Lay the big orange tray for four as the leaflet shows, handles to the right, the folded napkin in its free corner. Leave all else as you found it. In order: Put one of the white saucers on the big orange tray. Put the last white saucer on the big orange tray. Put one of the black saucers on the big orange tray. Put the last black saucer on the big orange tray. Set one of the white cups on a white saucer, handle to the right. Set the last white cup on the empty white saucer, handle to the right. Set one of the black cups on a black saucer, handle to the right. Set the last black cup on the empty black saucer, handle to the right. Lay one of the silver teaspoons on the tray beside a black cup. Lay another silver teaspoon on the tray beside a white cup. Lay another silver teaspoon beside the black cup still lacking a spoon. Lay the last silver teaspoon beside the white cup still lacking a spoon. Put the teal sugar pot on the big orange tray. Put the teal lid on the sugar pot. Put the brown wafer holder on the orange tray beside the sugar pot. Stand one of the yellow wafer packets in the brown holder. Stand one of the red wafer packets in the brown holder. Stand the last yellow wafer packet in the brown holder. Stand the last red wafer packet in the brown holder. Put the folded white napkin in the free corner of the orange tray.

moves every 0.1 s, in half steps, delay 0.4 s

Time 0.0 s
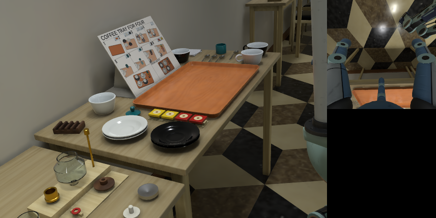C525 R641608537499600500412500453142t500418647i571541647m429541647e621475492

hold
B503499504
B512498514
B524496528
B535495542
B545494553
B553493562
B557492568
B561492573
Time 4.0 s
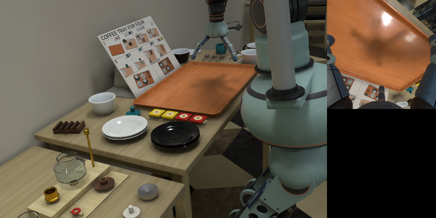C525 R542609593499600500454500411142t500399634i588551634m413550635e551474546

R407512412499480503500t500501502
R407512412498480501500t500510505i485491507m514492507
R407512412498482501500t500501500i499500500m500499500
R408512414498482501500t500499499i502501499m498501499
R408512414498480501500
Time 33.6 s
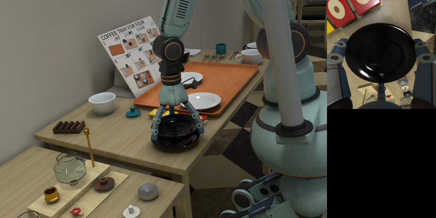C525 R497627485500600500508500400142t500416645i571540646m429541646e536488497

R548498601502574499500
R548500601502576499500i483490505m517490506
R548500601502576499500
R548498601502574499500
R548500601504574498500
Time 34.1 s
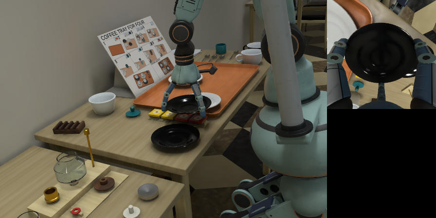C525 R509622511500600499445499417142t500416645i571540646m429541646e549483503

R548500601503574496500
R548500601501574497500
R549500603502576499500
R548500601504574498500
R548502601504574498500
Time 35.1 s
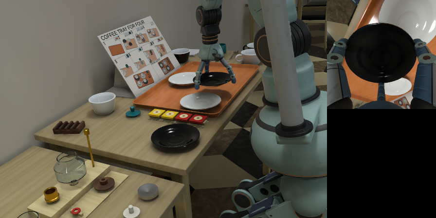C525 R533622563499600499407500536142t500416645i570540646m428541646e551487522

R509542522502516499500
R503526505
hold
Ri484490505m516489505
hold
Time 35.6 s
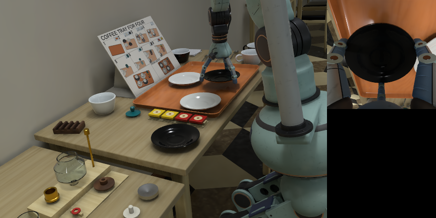C525 R545629588499600499448500585142t500416645i571540646m429541646e552496540

hold
R497500499
R493502499501500497500
R490506498
R495506498
R500506500
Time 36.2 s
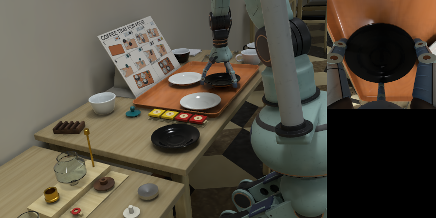C525 R545633589499600500449500586142t500416645i571540646m429540646e551498542

R500508500
R500508500
R500506500
R500498500
hold
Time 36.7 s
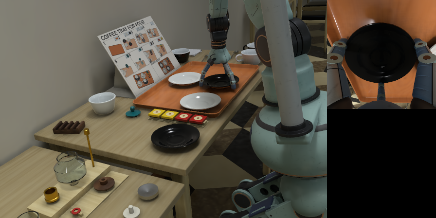C525 R544634588501600500449500586142t500416645i571540646m429540646e550499543

hold
Rt499515505i485490505m515490505
hold
hold
R500500500t499513504i487491505m514491505
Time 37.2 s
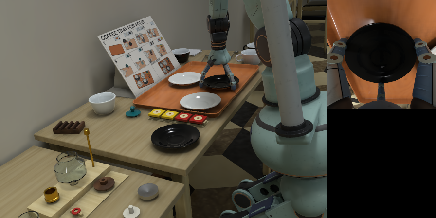C525 R544635588500600500449500586142t500416645i571540646m429540646e550499543

Rt500506502i494496502m506496502
Rt500499500i501500500m499500500
Rt500497500i502501500m498501500
Rt500496499i503502499m497502499
Rt500492495i507505495m493504495
Rt500494495
Rt500497498i504503497m496503497
Rt500501500m499501499
Rt500502501
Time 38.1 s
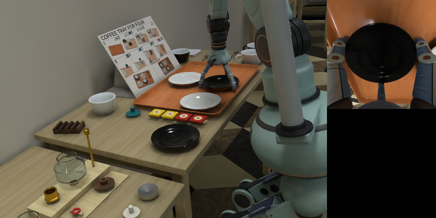C525 R544635588501600500449500586142t500412644i574542645m425542645e550499543

hold
R500486500
R499464498m501500500
R492458479500492500500
R479464452500480500500
R463476425500468500500
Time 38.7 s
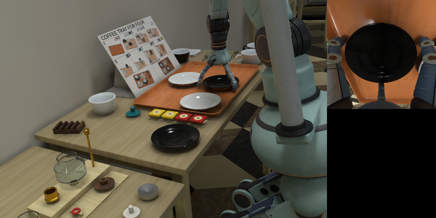C525 R544635588501600500449500586142t500409641i579546641m421545641e550499543

R452484403500458500500
R450490393498456501500
R449494392498454501500
R449496392498454501500
R449496392498454501500
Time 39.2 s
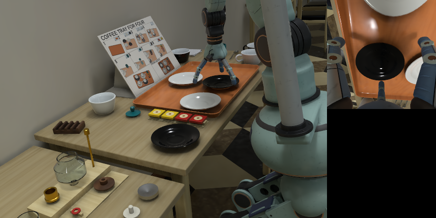C525 R538626576501600501434500575142t500409641i579546641m422545641e550492532

R447496388498454501500
R447496388498454501500
R448498390497454499500
R446498391498454501500
R447498388496454502500
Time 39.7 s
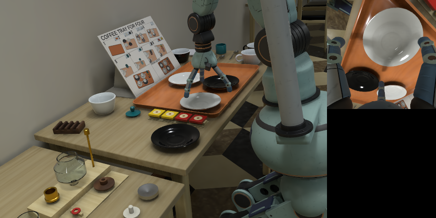C525 R524625546500600501408500540142t500409641i579546641m422545641e549486515

R447496388496454502500
R445496389498452501500
R447498388498452501500
R449498392497456499500
R452498399497460499500
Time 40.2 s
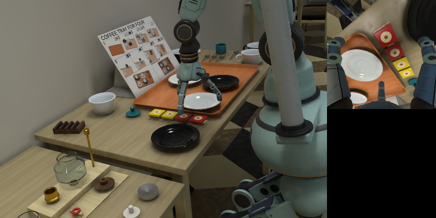C525 R510624516500600501400500497142t500409641i579546641m422545641e548484505

R461498417496466502500
R471500441496476502500
R484500468498486501500
R494500487
hold
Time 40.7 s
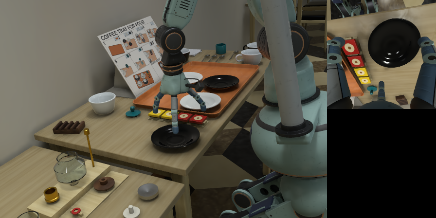C525 R497623487500600502410501457142t500409641i579546641m422545641e541486498

hold
hold
R500514500
R502528499497500499500
R502538499
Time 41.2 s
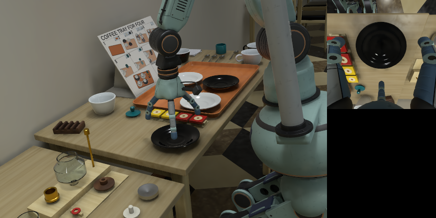C525 R494623481500600501414500449142t500409641i579546641m422545641e538487496

R503544501
R503540501
R500532500
R500524500
R500518500
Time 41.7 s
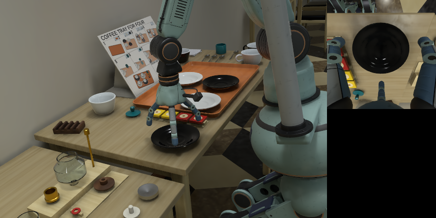C525 R494628481500600499414500449142t500409641i579546641m422545641e533489495

R500510500
hold
hold
hold
hold
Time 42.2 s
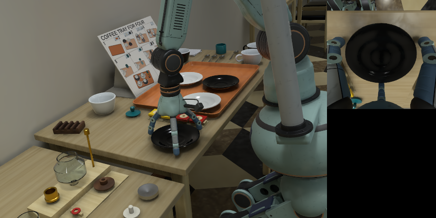C525 R495636481500600500414500449142t500409641i579546641m422545641e526494494

Rt500504503i494497504m502499502
hold
Rt500504503i494497504m502499502
Rt500504502i494497502m503498502
Rt500499499i499499501m504498503
Rm504498503
Rt500504501i493496503m506497502
Rt500511504i484491506m511493504
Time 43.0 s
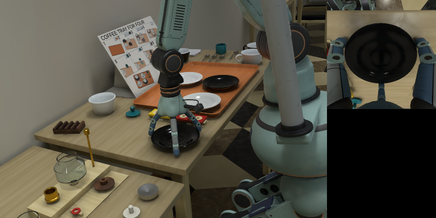C525 R495636481500600500414500449142t500412644i575543645m423544643e525494494

Rt500516506i478488507m518490506
Ri481489506m518490506
R501490502
R500470504500502500500
R496454524500514500500m518490506
R491448558500532500500
R487456587500548500500
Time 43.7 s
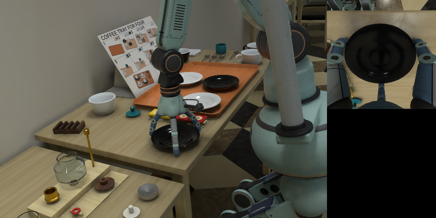C525 R495636481500600500414500449142t500414644i571542646m426542644e525494494

R483472602502556499500
R482484609502560499500
R482492612502562499500t500513504m518489506
R482494614503562501500
R484496613503560501500t500514504i478489504m521488507
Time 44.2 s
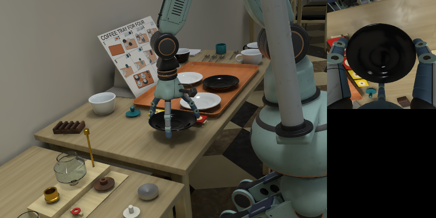C525 R493626493500600499405499469142t500414644i571541646m427542644e536488499

R484500613502562499500t500512502i486492500m513493503
R483500606502560499500t500494498i512507495m489507496
R489500568503536501500t500495497i511506495m490507495
R496500524503512501500t500498497i508505496m490506495
Rt500507499i501501498m499501498
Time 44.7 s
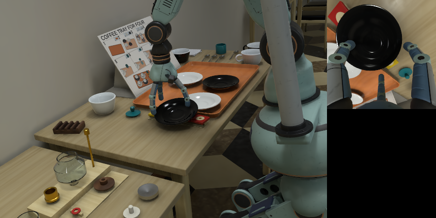C525 R488623523500600499403500526117t500428649i554531651m444532650e536490509

Rt500510499i497498499m502499499
R500500500500500500500t500509500i496498500m504498500
Rt500493500i509505500m495503500
Rt500479498i521512496m483510496
Rt500473494i522512494m481511494
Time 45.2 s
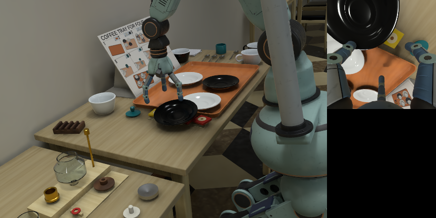C525 R486623538500600499415500552123t500429647i558534647m439536647e534492514

Rt500482495m487507495
Rt500494498i506503497
Rt500498499
hold
hold
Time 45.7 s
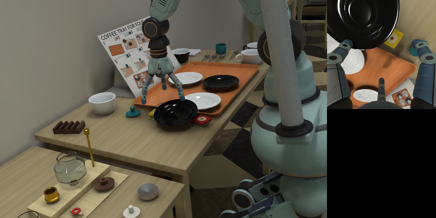C525 R486623538500600500415500552142t500417645i573542644m427542644e534492514

hold
hold
hold
hold
R500478500
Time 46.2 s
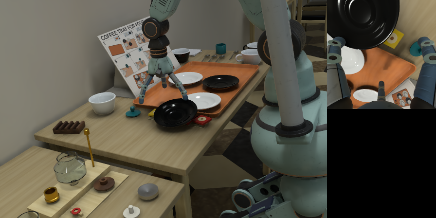C525 R486623538500600500415500552142t500409641i579545641m422545642e534492514

R503458492502502499500
R511464459507514496500
R518480424514524493500
R521496403520530490500
R525506396521534492500
R521508416515528495500
R515504444510518497500
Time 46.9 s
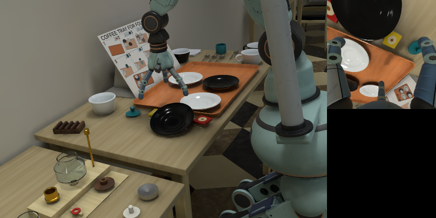C525 R488616532502600503419499558142t500409641i579545641m422545642e539489510

R508502471505510497500
hold
hold
hold
hold
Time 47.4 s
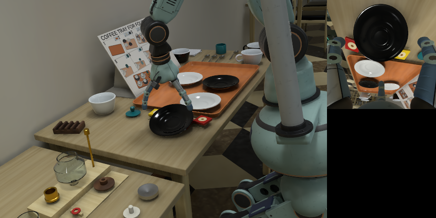C525 R493617511510598518434493575142t500409641i579545641m421545642e539487501

R496516488504508500500
R490532476509516500500
R489542468512522501500
R490548467513522503500
R496548482508514503500
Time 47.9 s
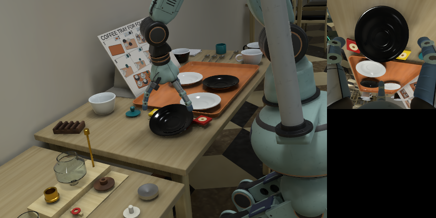C525 R493617510511598518435493576142t500409641i579545641m421545642e539487501

R503544501
R504534509
R504524507
R504512503
hold
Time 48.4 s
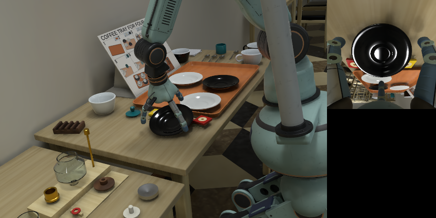C525 R491629504514596525448485584142t500409641i579545641m421545642e526494497

hold
hold
hold
R499500503t500506504i496498503m505497503
R500500504
Ri496498503
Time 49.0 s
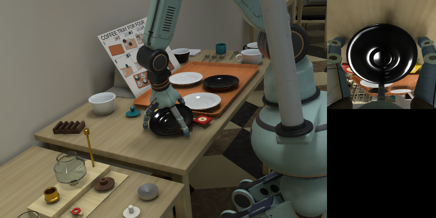C525 R492634505513596525448485584142t500409641i579545641m421545642e522497498

Rt500504502i496498503m503498502
Ri495498503m503499502
Rt500501500i495497502m503499502
Rm502499501
Rt500506502i490494504m509495504
Rt500512504i483490506m516490506
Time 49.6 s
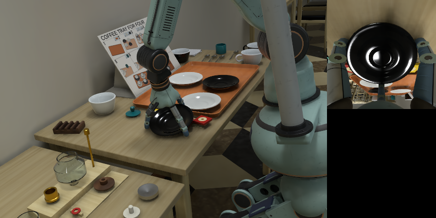C525 R492634506513596525448485584142t500416646i574543645m426542645e522496498

Rt500514505i480489507m518489506
Rt500513504i481489506
R500498500t500513504
R499482503
R498462510
R494452538495500503500
R491452572491500504500
R486466598487500506500
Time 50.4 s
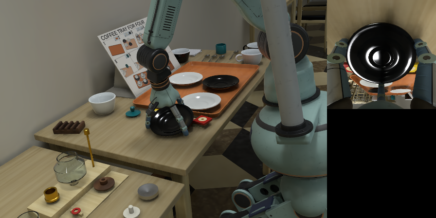C525 R492633506513596525448486584142t500417646i571541646m429540646e522496498

R483482611486500507500
R484492617486500507500
R484498617488500508500
R485504614488500508500
R485512614487500509500
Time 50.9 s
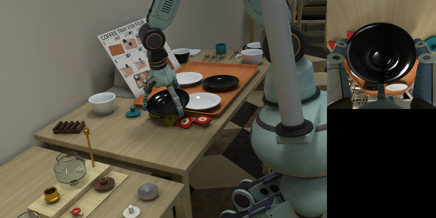C525 R490623523509598516449491585142t500417646i571541646m429540646e533491504

R486526603488500508500t500514504i483489506m515490505
R490538588489498505500
R493542553
R496540520499500503500
R500522500
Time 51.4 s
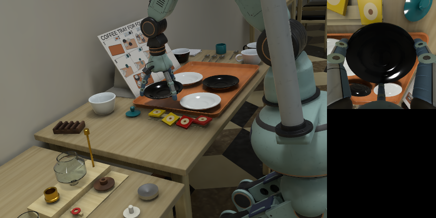C525 R485624554501600503450498586142t500417646i571541646m429540646e531495519

R501506497
hold
hold
hold
R500500500
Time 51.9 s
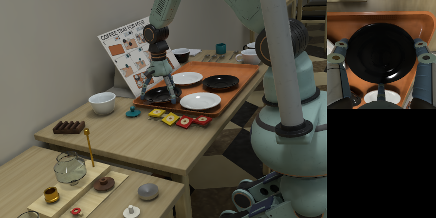C525 R483633564499600498450501586142t500417646i571541646m429540646e526504530

R497502499
R496504497
R497506499
R500508500
R500508500
R500508500
R500498500
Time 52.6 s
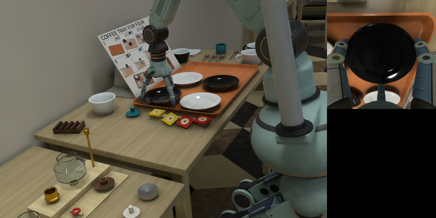C525 R483634563499600499449500586142t500417646i571541646m429540646e525504530

hold
hold
hold
Rt499515504i484489505m514490505
hold
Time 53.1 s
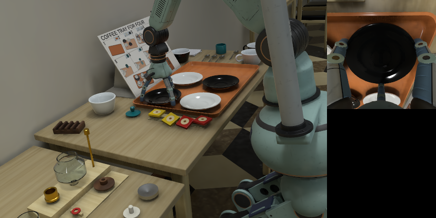C525 R483635563498600498449500586142t500417646i571541646m429540646e525504530

Rt500508502i491494503m508495503
Rt500501500i499500500m501500500
Rt500498500i502501500m499501500
R500500500t500496499i503502499m497502499
Rt500492495i507504495m493504495
Rt500492495i506504495m493504495
Rt500496497i504503497m496503497
Ri501501499
Rt500501501
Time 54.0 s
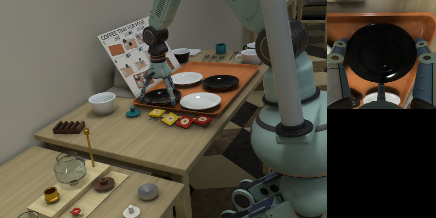C525 R483635563499600499449500586142t500415645i574542645m426542645e525505530

hold
R502492499m501500500
R500474500
R500460500
R500458500
R500468500
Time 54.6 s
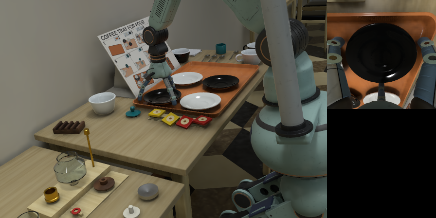C525 R483635563499600499449500586142t500408641i579545641m421546641e525505530

R500484500
hold
hold
R490480498500496500500t500505503i496498503m503498502
R474460497502492499500t500513505i490494505m509495505
